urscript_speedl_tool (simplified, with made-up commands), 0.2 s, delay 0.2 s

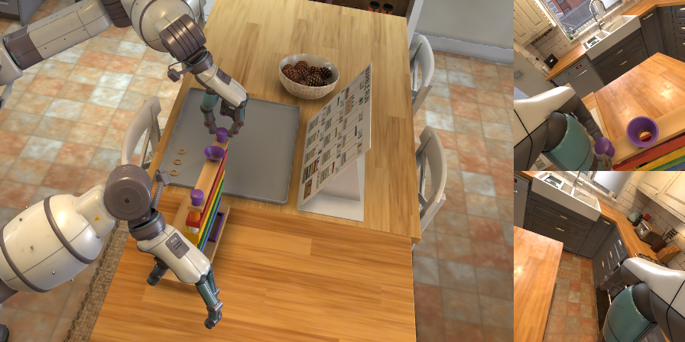R -12 1058 832, 0 100 0, 85 0 -52, 119, tips 21 -14 152, 30 130 154, 6 130 155. L 43 1040 1340, 0 100 0, -99 0 11, 12, tips 22 -35 153, 24 -78 155, 9 -56 79. Base. Camera 1345, 8 65 75, 99 -12 0

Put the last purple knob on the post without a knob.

right: speedl(in_tool([0.000, 0.000, 0.000, 0.00, 0.00, 0.00]), a=5)
right: rq_move(0)
right: set_thumb([0.000, 0.000, 0.000])
right: set_index([0.000, 0.000, 0.000])
right: set_middle([0.000, 0.000, 0.000])
left: speedl(in_tool([0.000, 0.000, 0.000, 0.00, 0.00, 0.00]), a=5)
left: rq_move(213)
left: set_thumb([0.000, 0.000, 0.000])
left: set_index([0.000, 0.000, 0.000])
left: set_middle([0.000, 0.001, 0.011])
set_base([0.000, 0.000, 0.00])
